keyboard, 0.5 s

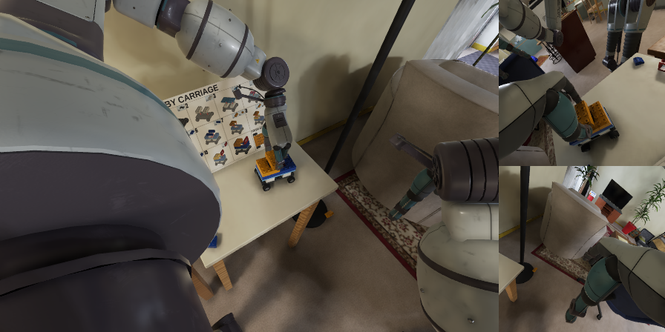R 381 454 246, 0 100 0, 85 0 52, 119, tips 21 -14 152, 30 130 154, 6 130 155. L 80 572 463, 0 100 0, -36 0 93, 37, tips 21 -19 153, 22 -96 154, 9 -56 78. Base. Head 58 53. Camera 1455, 0 80 60, 100 0 0

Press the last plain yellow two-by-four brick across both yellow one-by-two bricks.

L> a1 f2 w1 x15
